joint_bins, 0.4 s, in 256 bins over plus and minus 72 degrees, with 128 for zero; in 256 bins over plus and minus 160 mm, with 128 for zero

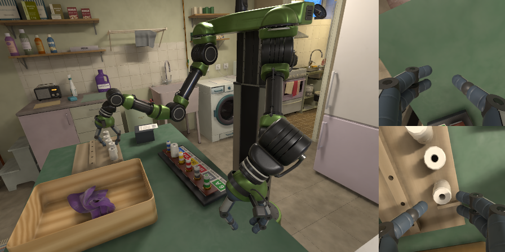R joints 4 33 89 -11 -84 -165, 692 -285 104, -1 0 -100, -93 37 1, 42, tips 0 -30 145, 12 29 147, -12 29 146. L joints 33 34 90 39 -104 125, 599 471 114, 0 0 -100, 77 -63 0, 30, tips 0 24 145, 12 -23 147, -12 -23 147. Torso joints 593. Base. Camera 902 685 529, -55 -74 -38, -78 62 -7

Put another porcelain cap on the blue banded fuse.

128 128 128 128 129 128 86 128 128 128 128 128 128 128 128 128 128 128 128 128 128 128 61 128 128 128 128 128 128 128 128 128 128 128 128 128
